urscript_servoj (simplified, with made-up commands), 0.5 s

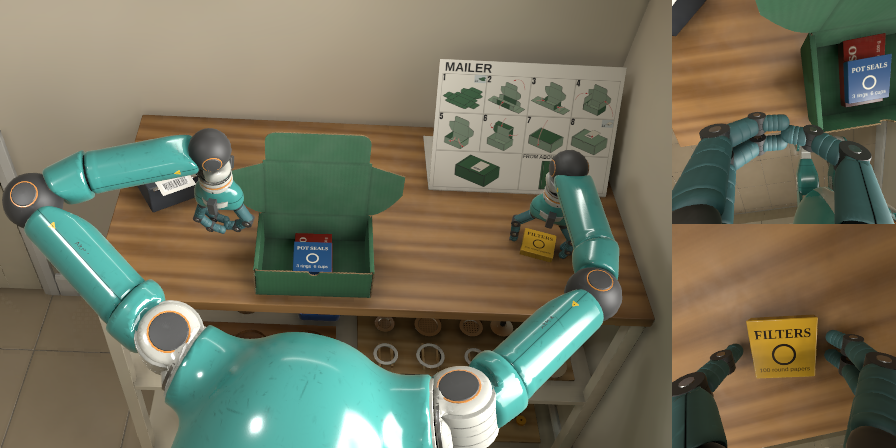R joints 112 67 -70 57 -88 90 -69, 669 -373 17, 4 0 -100, -9 -100 -1, 92, tips 0 -55 145, 12 54 146, -12 54 146. L joints 140 97 -80 129 -69 93 -25, 416 253 149, 14 -1 -99, 1 -100 1, 0, tips 0 6 129, 12 -3 130, -12 -3 130. Torso joints 299. Base. Camera -489 -131 1234, 66 12 -74, 23 -97 4
right: servoj([1.9497, 1.1683, -1.2277, 0.9895, -1.5421, 1.5744, -1.2102])
right: rq_move(69)
right: set_thumb([0.000, -0.055, 0.145])
right: set_index([0.012, 0.054, 0.146])
right: set_middle([-0.012, 0.054, 0.146])
left: servoj([2.4499, 1.6868, -1.3912, 2.2556, -1.2050, 1.6147, -0.4418])
left: rq_move(255)
left: set_thumb([0.000, 0.006, 0.129])
left: set_index([0.012, -0.003, 0.130])
left: set_middle([-0.012, -0.003, 0.130])
set_torso([0.299])
set_base([0.000, 0.000, 0.0000])

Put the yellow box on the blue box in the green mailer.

right: servoj([1.9460, 1.1673, -1.2283, 0.9884, -1.5414, 1.5696, -1.2109])
right: rq_move(115)
right: set_thumb([0.000, -0.043, 0.142])
right: set_index([0.012, 0.041, 0.142])
right: set_middle([-0.012, 0.042, 0.143])
left: set_thumb([0.000, 0.005, 0.128])
left: set_index([0.012, -0.002, 0.130])
left: set_middle([-0.012, -0.003, 0.129])
set_base([0.000, 0.000, 0.0001])
